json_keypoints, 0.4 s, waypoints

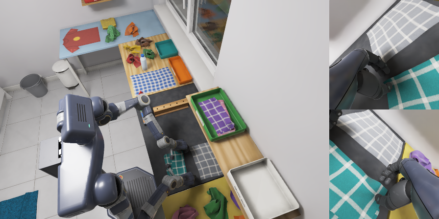R 471 -161 26, 10 1 -100, 99 6 10, 30, tips 15 25 125, 24 69 126, 6 70 125, -10 40 66, -22 39 60. L 509 35 26, 8 -1 -100, -99 9 -8, 20, tips 15 -29 124, 23 -64 126, 6 -64 126, -10 -40 66, -21 -39 59. Base. Camera 294 -445 1338, 13 55 -82, 95 -30 -6
{"right": {"points": [459.3, -162.1, 145.2, 446.3, -162.1, 23.3, 495.9, -159.0, 28.3], "thumb": [14.9, 24.5, 124.6], "index": [23.8, 69.5, 125.9], "middle": [6.4, 69.5, 125.4], "ring": [-9.9, 40.0, 66.1], "little": [-21.5, 38.8, 59.7]}, "left": {"points": [500.1, 35.9, 146.1, 489.5, 36.9, 24.9, 528.8, 33.2, 27.9], "thumb": [14.9, -29.4, 124.3], "index": [23.4, -64.0, 125.7], "middle": [6.2, -64.2, 125.6], "ring": [-9.9, -40.4, 65.6], "little": [-21.3, -38.6, 59.2]}, "base": [0.0, 0.0, 0.000]}

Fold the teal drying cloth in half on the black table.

{"right": {"points": [453.7, -162.3, 147.8, 445.6, -161.9, 24.9, 500.6, -158.4, 33.9], "thumb": [14.9, 21.5, 124.6], "index": [23.8, 72.7, 125.9], "middle": [6.4, 72.9, 125.4], "ring": [-9.9, 40.8, 65.6], "little": [-21.1, 38.9, 59.0]}, "left": {"points": [497.1, 36.3, 149.0, 488.4, 37.3, 27.4, 530.3, 33.4, 31.8], "thumb": [14.9, -28.6, 124.3], "index": [23.4, -64.8, 125.7], "middle": [6.2, -65.7, 125.7], "ring": [-10.0, -40.5, 65.8], "little": [-21.0, -38.6, 59.1]}, "base": [0.0, 0.2, 0.000]}
